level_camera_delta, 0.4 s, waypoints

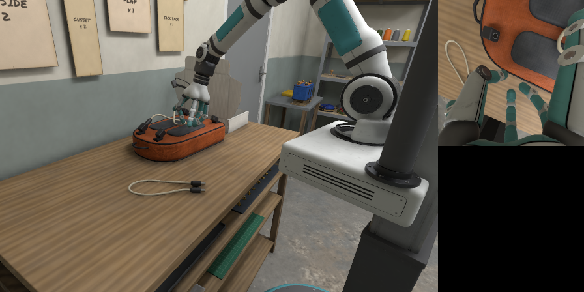R -100 301 930, -25 96 -12, 89 28 35, 31, tips 0 -23 147, 113 -36 129, 14 19 147, -13 19 147, -113 -36 129. Base. Camera 452, 2 39 92, 100 -5 0

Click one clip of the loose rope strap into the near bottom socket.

R518512412513442488501t500500500i500500500m500500500r499500499l500500500 B500500500
